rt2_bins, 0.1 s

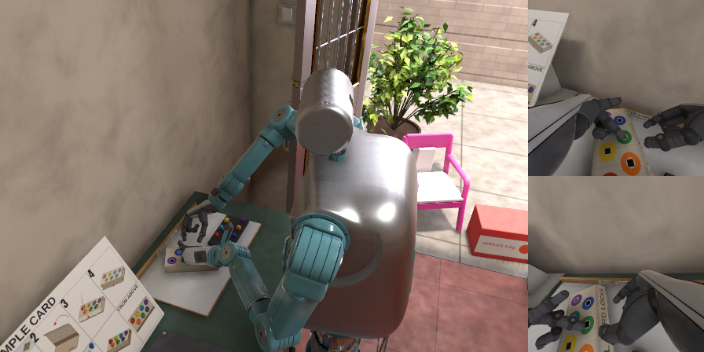R 519 -135 58, -7 77 -63, 95 -13 -27, 28, tips 15 17 124, 15 77 125, 6 44 75. L 490 -76 57, 40 -65 -64, -86 -52 0, 0, tips 52 -86 91, 17 -49 125, 6 -44 74. Base. Camera -14 894 1117, 22 -79 -58, -96 -28 1

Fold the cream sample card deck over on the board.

0 127 130 129 126 134 117 181 128 128 128 128 128 128 128 128 128 128 128 128 128 128 128 255 128 128 128 128 128 128 128 128 128 128 128 128
